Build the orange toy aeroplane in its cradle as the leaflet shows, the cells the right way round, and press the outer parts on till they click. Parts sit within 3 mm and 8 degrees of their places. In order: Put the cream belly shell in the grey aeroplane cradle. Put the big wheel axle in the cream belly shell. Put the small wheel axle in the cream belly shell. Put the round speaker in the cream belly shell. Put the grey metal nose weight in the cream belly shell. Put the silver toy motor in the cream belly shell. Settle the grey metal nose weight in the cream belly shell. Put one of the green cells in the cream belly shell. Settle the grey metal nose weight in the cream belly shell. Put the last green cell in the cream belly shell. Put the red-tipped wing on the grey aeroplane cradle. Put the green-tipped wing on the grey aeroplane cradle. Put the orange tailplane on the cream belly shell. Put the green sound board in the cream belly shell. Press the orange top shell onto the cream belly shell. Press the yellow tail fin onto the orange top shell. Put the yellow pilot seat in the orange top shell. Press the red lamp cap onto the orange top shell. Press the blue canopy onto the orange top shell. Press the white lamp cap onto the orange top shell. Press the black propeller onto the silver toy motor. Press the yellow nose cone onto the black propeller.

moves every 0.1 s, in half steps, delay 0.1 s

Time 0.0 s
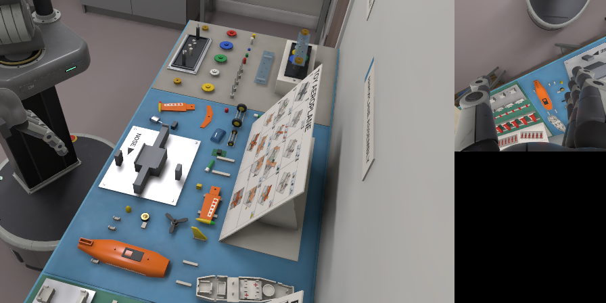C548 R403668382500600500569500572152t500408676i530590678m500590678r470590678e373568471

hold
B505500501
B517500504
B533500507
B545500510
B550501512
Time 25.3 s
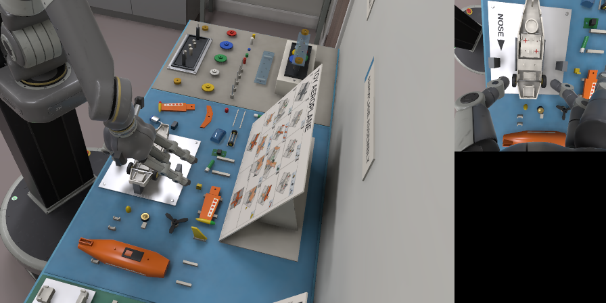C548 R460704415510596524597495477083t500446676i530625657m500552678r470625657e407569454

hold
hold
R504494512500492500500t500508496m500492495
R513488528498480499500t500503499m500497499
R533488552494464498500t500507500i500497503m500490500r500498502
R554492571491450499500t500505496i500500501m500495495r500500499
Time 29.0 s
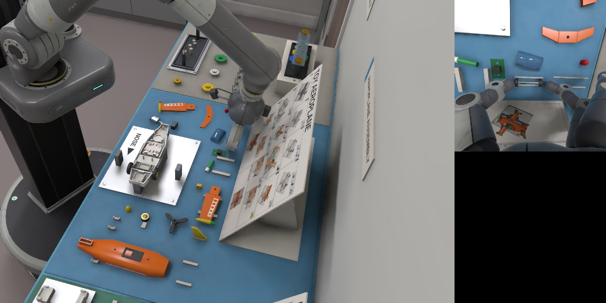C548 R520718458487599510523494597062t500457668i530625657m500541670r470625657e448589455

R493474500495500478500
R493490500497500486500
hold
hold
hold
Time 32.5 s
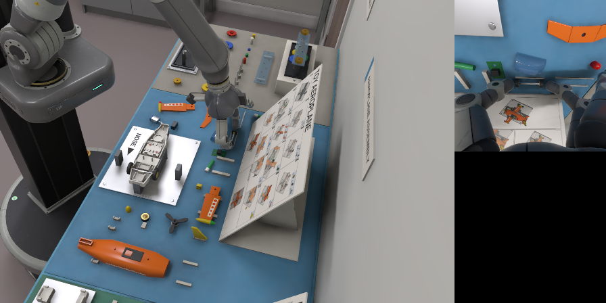C548 R518721459526596495524498597062t500456668i530625657m500541670r470625657e436579464

hold
R500504500t500505495m500495493
R501506498t500506492
R500506500501500498500m500495493
R500502500m500496495
Rt500500503i500499501m500497500r500499501
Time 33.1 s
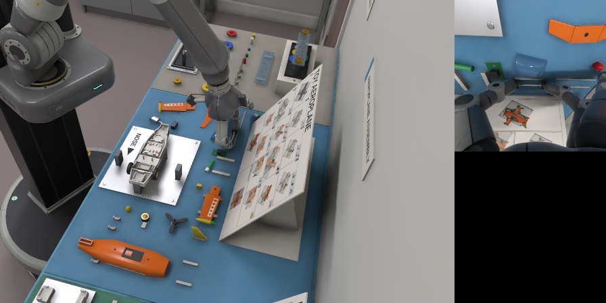C548 R518722459526596495524498597052t500461661i530625657m500537663r470625657e436579464

Rt500500506i500494505m500494501r500494505
Rt500503505i500493506m500491500r500493506
R500498500t500504502i500492506r500493506
R500490500t500507497i500492506m500491495r500492506
R500478500500502500500i500492506r500492506
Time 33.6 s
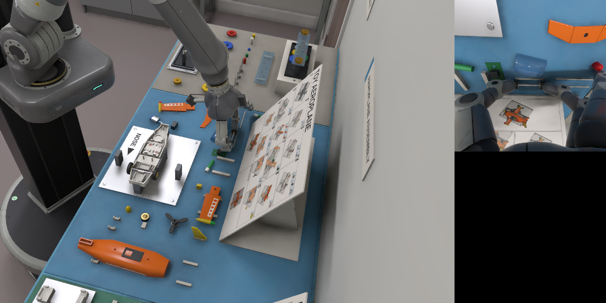C548 R518721459527596495524498597051t500460666i530617663m500534664r470618663e436579464

R492456497503512502500i500492505r500492506
R479440496508526503500i500492505m500492497r500492505
R453440491513546506500i500492505m500492497r500492505
R428450486516564508500i500492505r500493504
R418466482518576509500i500492505r500492504
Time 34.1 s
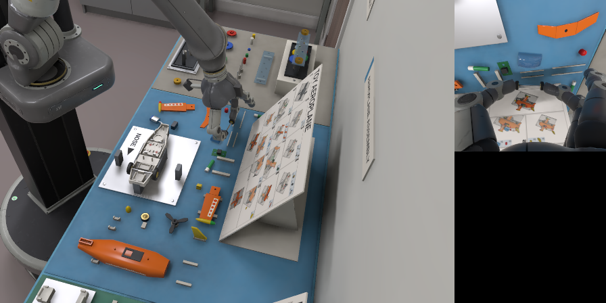C548 R511708457523597495550493586050t500461663i530606670m500534662r470606671e422571467

R414478482520580510500i500491504
R411488483517580511500i500493503r500494503
R409494481514582512500i500495502r500494502
R409500481513580513500
R409508481510576514500
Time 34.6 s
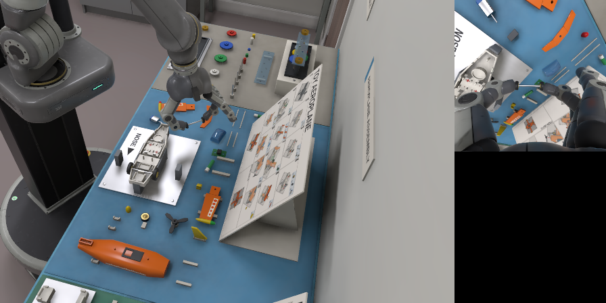C548 R489703453513599497594489533050t500461663i530596675m500534662r470598675e409567470

R418516482507564512500
R432520487505550508500
R455522492503532507500
R477520495499514504500
R492514497499504502500
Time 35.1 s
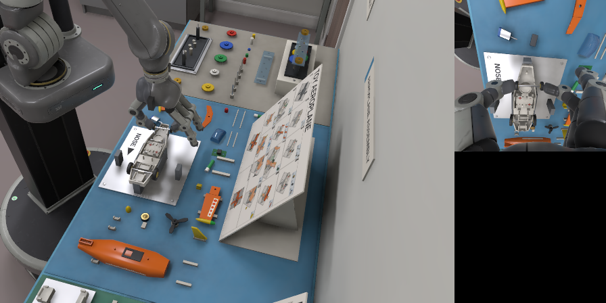C548 R469707449504600499598496479050t500461663i530595676m500534662r470594676e403565471

Rm500493498
hold
hold
R501504498500502500500
R501506498500504500500
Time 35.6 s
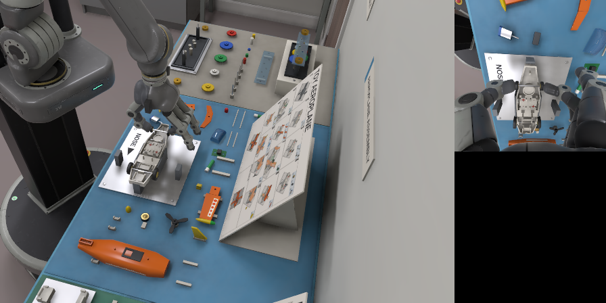C548 R468709449504600499597496478050t500461663i530595676m500534662r470594676e404566471

R501508498
R500508500
R498506499
R499504497
R500506500
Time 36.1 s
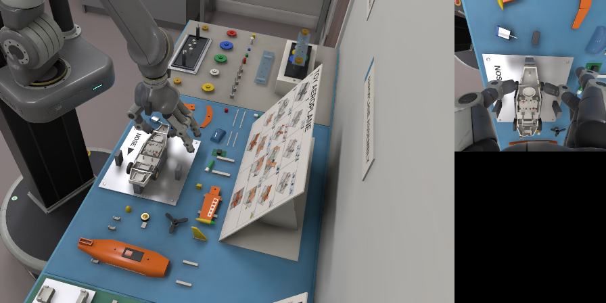C548 R468711449504600499597496476050t500461663i530595676m500534662r470594676e405566470

R501506503
R500508500
hold
R499508497
R498508499
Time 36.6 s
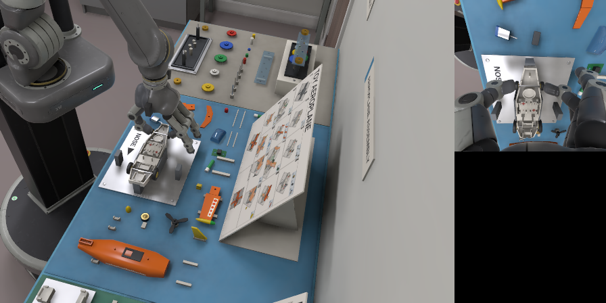C548 R468712449503600499597497476050t500461663i530595676m500535662r470594676e407566470

R501508498
R501506498
hold
R498502499
hold
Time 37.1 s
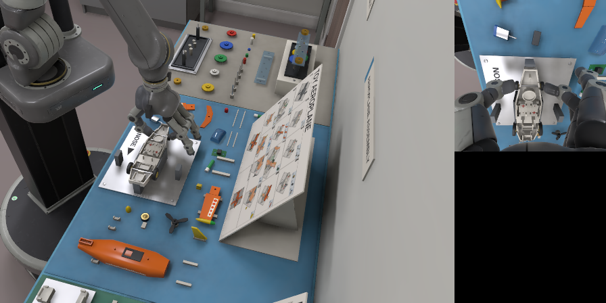C548 R468714449503600499597496476050t500461663i530595676m500535662r470594676e408567469

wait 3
Rt500503499m500496500
Rt500500501m500499500
Rt500498502m500501502
Rt500498504m500503505
Rt500496506m500504507
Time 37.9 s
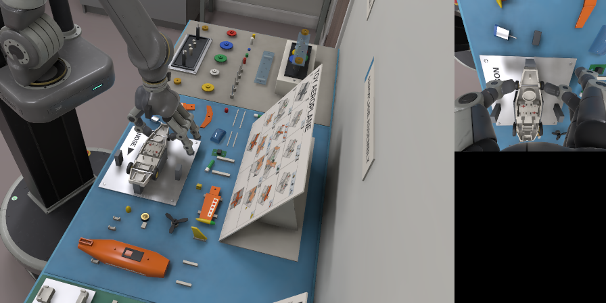C548 R468714449504600499597496476053t500460665i530595676m500536663r470594676e408567469

Rt500495507i500509496m500506509r500509496
Rt500496504i500519490r500519490
Ri500520489r500518490
Ri500517489r500516490
Rt500501499i500512491r500513491
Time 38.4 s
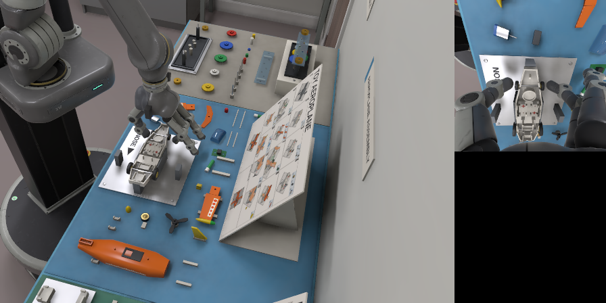C548 R468714449504600499597496476066t500454672i530613666m500543673r470611667e408567469

Rr500510492
Ri500506495r500507494
R500498500
R500494500r500505496
R500488500i500502498
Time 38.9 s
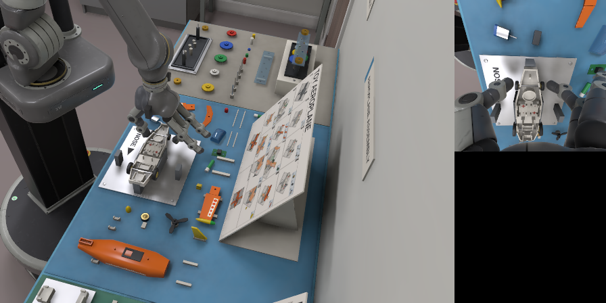C548 R468713449504600499597496476065t500455671i530623659m500543673r470620661e408567470

R500484500
R500484500
R500488500i500503497
R500494500
hold
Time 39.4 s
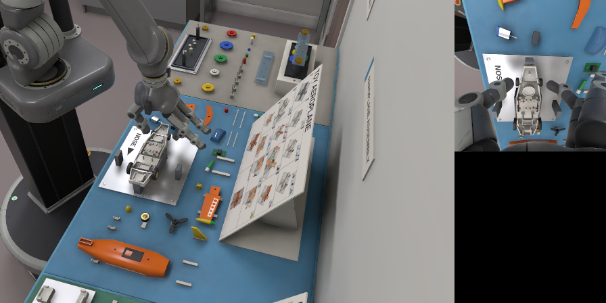C548 R468710449504600499597496476064t500455671i530622659m500543673r470625657e405566471

hold
hold
R499484494500496500500t500504494i500502498m500492487
R499468483500492500500t500512487m500488487
R496456452501482498500m500489489
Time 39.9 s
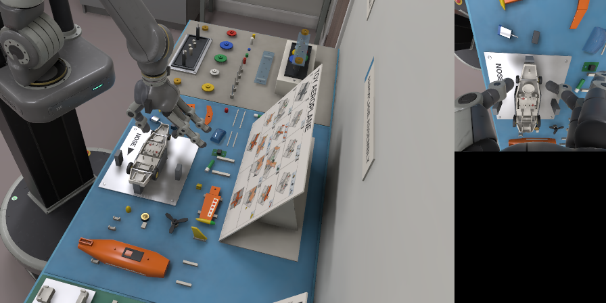C548 R468707448504600499597496478057t500457669i530622659m500537667r470625657e403566471

R494454417501470498500m500490496
R492464392501462498500t500504496m500494499
R489480381501458498500m500495500
R491496375501456498500t500502501m500495500
R490506372498452499500t500504502
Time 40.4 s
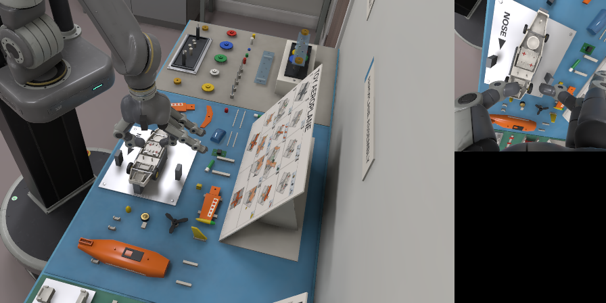C548 R466698418506600502599494515033t500469657i530621660m500525660r470625656e403566465

R492522373499452497500t500503501m500499500r500499501
R492538377499456497500t500505499i500501499m500497498r500497503e556530429
R494552400498466496500t500501500i500503497m500499500r500499500e552534431
R499560432498474496500i500502498m500496499r500499501
R500550464497484498500t500501501i500504496m500501501r500501499
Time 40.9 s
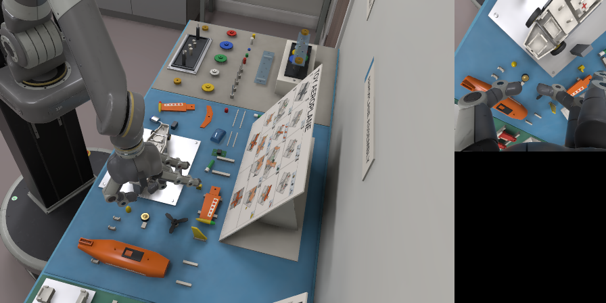C548 R464710389507600506586491550026t500473658i530620661m500522659r470622660e417575445

R502536487t500501500m500499500
R503518499t500503500m500502501
Rr500503497
hold
Rt500501500
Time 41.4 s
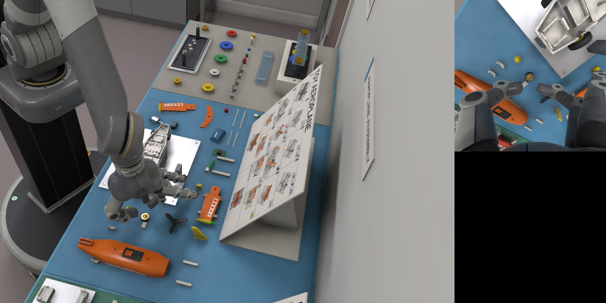C548 R464715387507600505585491552024t500475658i530620661m500522660r470623659e419577442

R502502501
R501514503
R502526504500498500500
R502530504
R501528503
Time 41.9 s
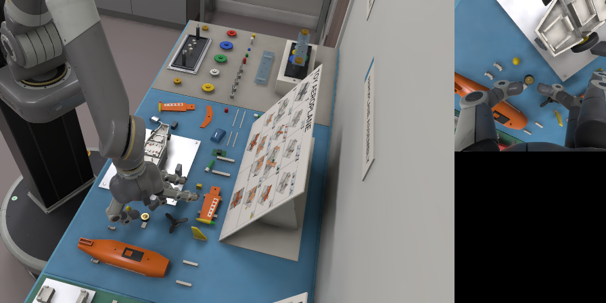C548 R465719388507600505585492553024t500475658i530620661m500522660r470622659e421578440

R500520500
R500514500
R502506501
hold
R500500500
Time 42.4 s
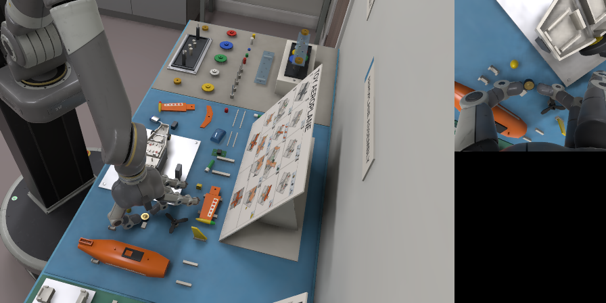C548 R465723388507600504585492553024t500475658i530620661m500522660r470622659e423580439

hold
Rt500503500m500497500r500502498
Rt500505500m500495500
Rm500495500
Rt500504500m500495500r500503497
Rt500503500m500495500
Rt500499500m500499500
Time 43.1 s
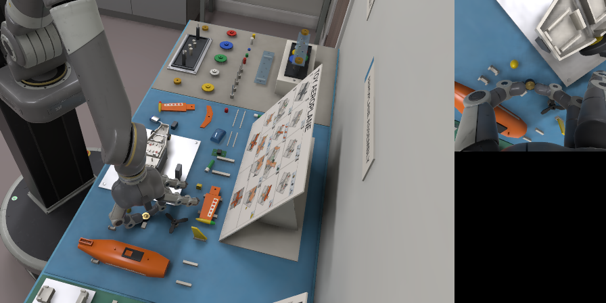C548 R465723388507600504585491553014t500480659i530620661m500517661r470621660e423580439

Rt500500499i500504497m500497498r500503498
Rt500502497i500499500m500494496r500499501
R500500500i500495504r500494505
R500490500t500504498i500492506m500494497r500492506
R499476502500502500500i500492506r500491507
R501452513500506500500i500492506r500492506
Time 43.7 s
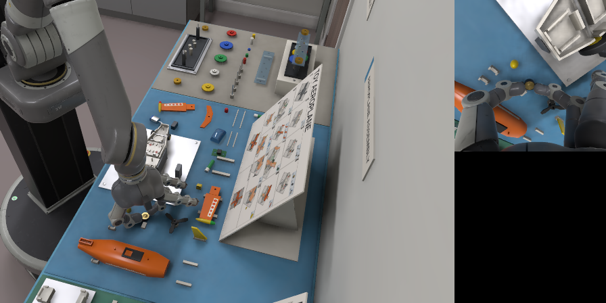C548 R465721388507600504585491552015t500479658i530616665m500516660r470615665e421578440

R501432532500512500500i500492505r500492505
R502428566500520500500i500492505r500494504
R505438599502528501500i500493504r500497502
R504456618502532501500i500492504r500496502
R505472625501534503500
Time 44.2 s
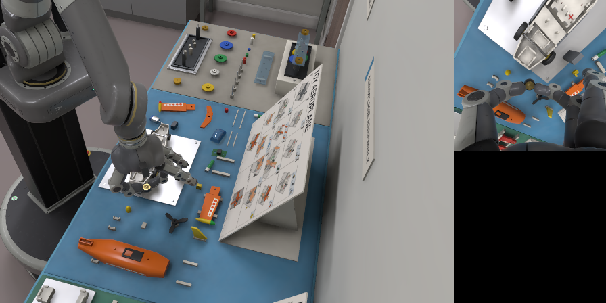C548 R466705405508600503593491536014t500479658i530604672m500517660r470607671e409568459

R504486629502534501500i500494503r500497501
R505498628502532501500i500494503r500496502
R503510612502526501500r500495502
R503518590501520498500
R502522559501512498500r500495502
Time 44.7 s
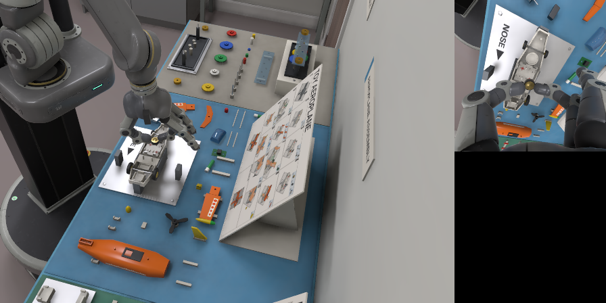C548 R467703436508600500599492509014t500479658i530596676m500517660r470601674e399565470

R502522530503506499500r500496502
R502514511
hold
hold
R498500499
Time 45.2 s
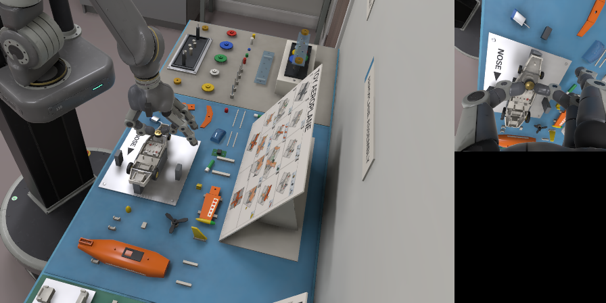C548 R467707445509600500600491503014t500479658i530595676m500517660r470595676e400565471

hold
R499504497
R499506497497500501500
R499508497
R499508502
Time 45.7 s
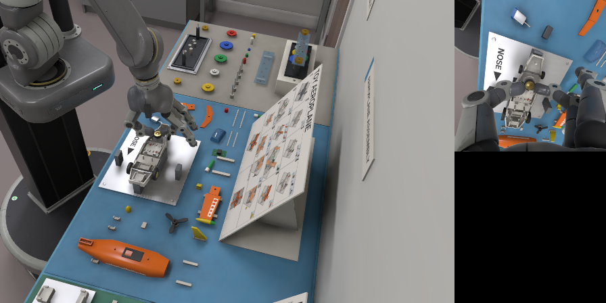C548 R467708444509600500600491503014t500479658i530595676m500517660r470595676e401565471

hold
R502504501
R503502499
R502502497
R498502496
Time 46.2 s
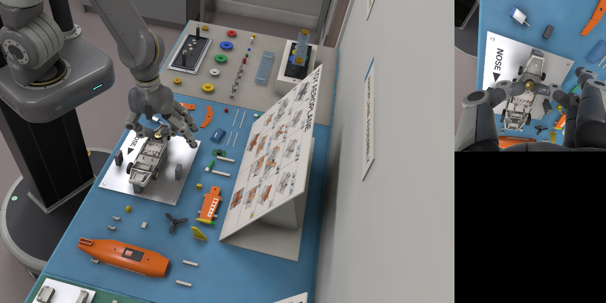C548 R467709444509600499600491503014t500479658i530595676m500517660r470595676e402565471

hold
R498502499
R499504502
hold
hold
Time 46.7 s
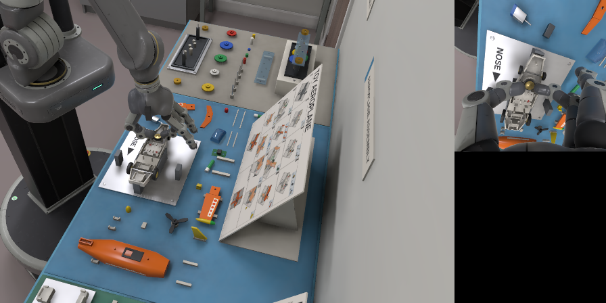C548 R467710444509600499600491503014t500479658i530595676m500517660r470595676e403565470

R500500500
hold
Rt500503499m500495498
Rt500501499m500498499
Rt500499500m500501500
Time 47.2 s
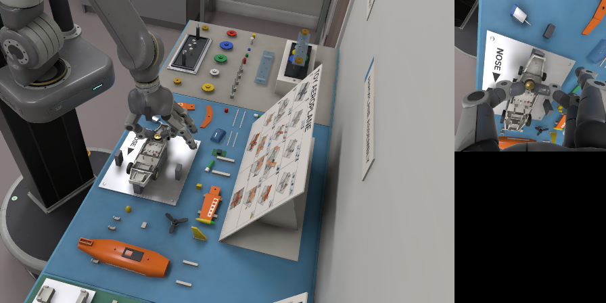C548 R467710444509600499600491503014t500479658i530595676m500517660r470595676e403565470

Rt500498500m500502500
Rt500496500m500504500
Rt500495500m500505500
Rt500495500i500513493m500506500r500513493
Rt500498500i500519489r500519489
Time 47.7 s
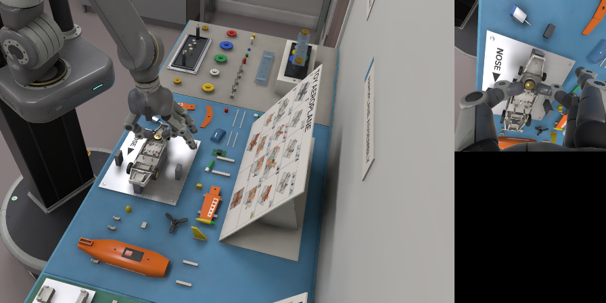C548 R467710444509600499600491503022t500475658i530595676m500521660r470595676e403565470

Rt500499500i500523486r500523485
Ri500516489r500517488
Ri500512491r500512491
Ri500506495
R500498500r500504497
